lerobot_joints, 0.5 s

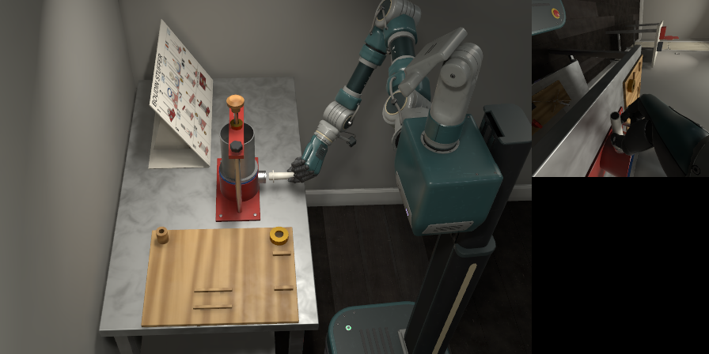R joints 43 104 -104 124 -128 -19 115, 311 -329 57, 76 -12 -65, 7 99 -9, 6, tips 16 32 124, 16 61 125, 7 45 62, -10 43 56, -22 42 51. Torso joints 685. Base. Camera 518 886 1428, -7 -66 -75, -99 11 0
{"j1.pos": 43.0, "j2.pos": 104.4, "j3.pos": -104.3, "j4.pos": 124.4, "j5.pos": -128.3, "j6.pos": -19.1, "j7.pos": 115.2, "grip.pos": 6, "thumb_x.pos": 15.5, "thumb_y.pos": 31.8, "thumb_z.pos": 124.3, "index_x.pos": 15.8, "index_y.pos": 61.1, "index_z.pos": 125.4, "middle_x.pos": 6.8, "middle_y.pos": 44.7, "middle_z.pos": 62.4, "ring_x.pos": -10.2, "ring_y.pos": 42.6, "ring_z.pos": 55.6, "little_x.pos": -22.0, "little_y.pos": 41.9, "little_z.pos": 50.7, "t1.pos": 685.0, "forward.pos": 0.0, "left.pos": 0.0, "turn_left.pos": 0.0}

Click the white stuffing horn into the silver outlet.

{"j1.pos": 43.4, "j2.pos": 103.1, "j3.pos": -103.9, "j4.pos": 123.6, "j5.pos": -127.8, "j6.pos": -19.3, "j7.pos": 114.4, "grip.pos": 0, "thumb_x.pos": 18.0, "thumb_y.pos": 49.5, "thumb_z.pos": 119.0, "index_x.pos": 18.5, "index_y.pos": 43.7, "index_z.pos": 119.2, "middle_x.pos": 6.7, "middle_y.pos": 44.7, "middle_z.pos": 62.3, "ring_x.pos": -10.6, "ring_y.pos": 42.1, "ring_z.pos": 56.2, "little_x.pos": -21.6, "little_y.pos": 41.9, "little_z.pos": 50.7, "t1.pos": 685.0, "forward.pos": 0.0, "left.pos": 0.0, "turn_left.pos": 0.0}
